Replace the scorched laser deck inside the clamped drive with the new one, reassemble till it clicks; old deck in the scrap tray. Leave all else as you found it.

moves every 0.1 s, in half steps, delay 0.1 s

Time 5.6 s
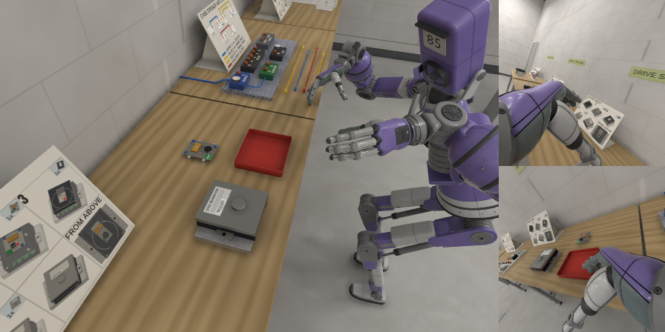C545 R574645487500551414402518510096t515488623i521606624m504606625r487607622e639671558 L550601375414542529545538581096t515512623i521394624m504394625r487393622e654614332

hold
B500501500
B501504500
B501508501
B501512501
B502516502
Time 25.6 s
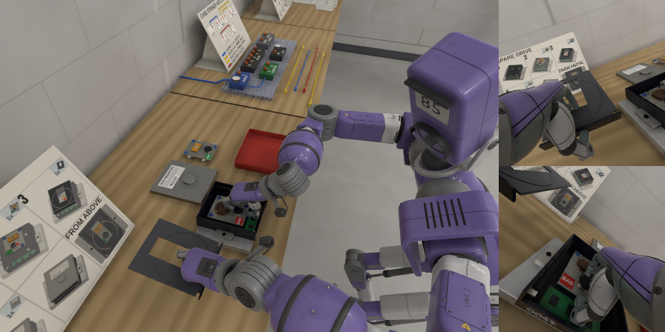C545 R498681384488599508405487527022t516521606i517572607m506544572r490540563e560640443 L478664333489594533594521473026t516481607i517425607m506455562r490457555e569616269

Rm500500497r500500497
Rm500500497
Rm500500497r500501497
hold
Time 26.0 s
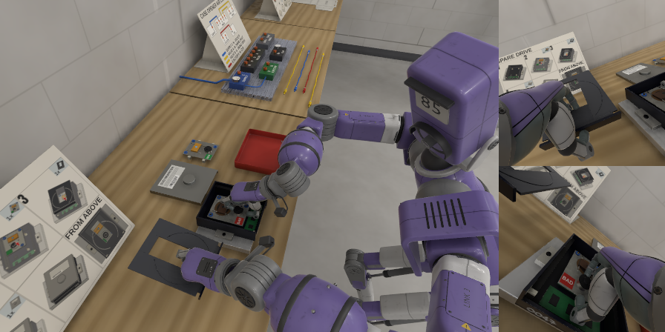C545 R498681384488599507405487527021t516521606i517572607m506544568r490540560e560640443 L478664333489594533594521473026t516481607i517425607m506455562r490457555e569616269

R500502500m500500497r500501497
R500496500
R500486500m500500497r500501498
R500478500
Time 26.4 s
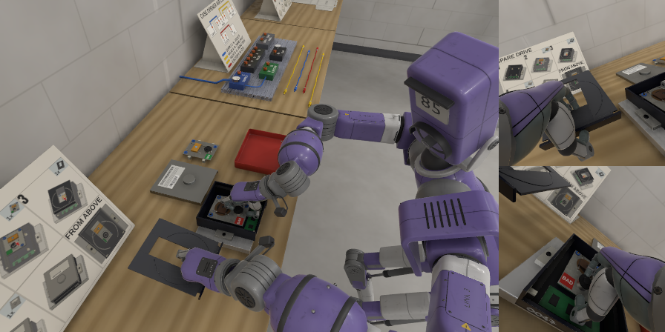C545 R498680384489599507405487527021t517521607i517571607m506544565r490541557e560639443 L478665333489594533594521473026t516481607i517425607m506455562r490457555e569616269

R500474500500500500500
R500462500m500501499r500501499
R501450506
R507452522
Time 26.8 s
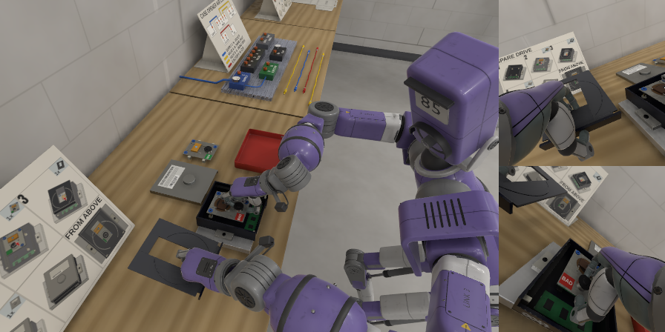C545 R498673384489599507405487527021t517521607i517571607m506544563r490543556e560635443 L478665333489594533594521473026t516481607i517425607m506455562r490457555e569616269

R515460542
R523476564
R529490582e529506580
R532498595
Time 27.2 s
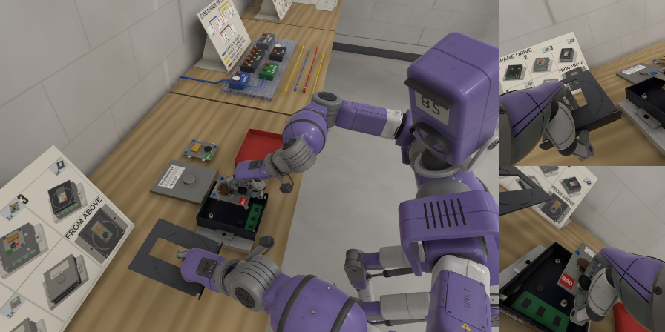C545 R502666395489599507405487527021t517521607i517571607m506545563r490543555e564633456 L478665333489594534594521473026t516481607i517425607m506455562r490457555e569616269

R533500600
R537500602500498498500
R536500598
R535500602
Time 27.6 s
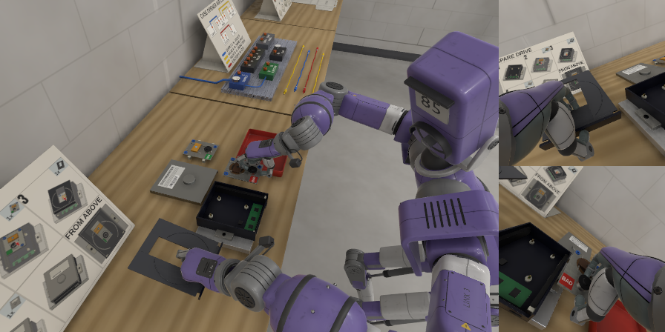C545 R510666417489599507404487526021t517521607i517571607m506545563r490543555e576634476 L478665333489594534594521473026t516481607i517425607m506455562r490457555e569616269

R533500600498500500500
R533504593
R529512580500498500500
R521526562
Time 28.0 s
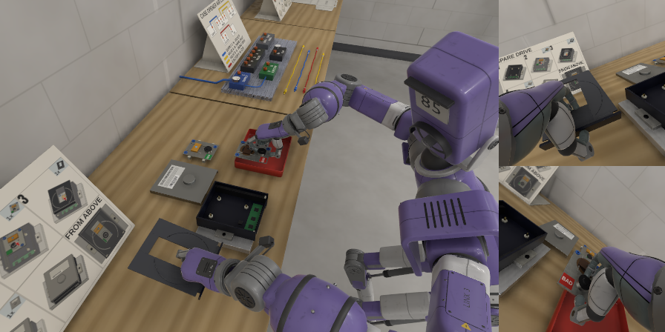C545 R517667438489599506404487526021t517521607i517571607m506545563r490543555e592636490 L478664333489594534594521473026t516481607i517425607m506455562r490457555e569616269

R515538542
R509540523500500498500
R502532509
R500518502
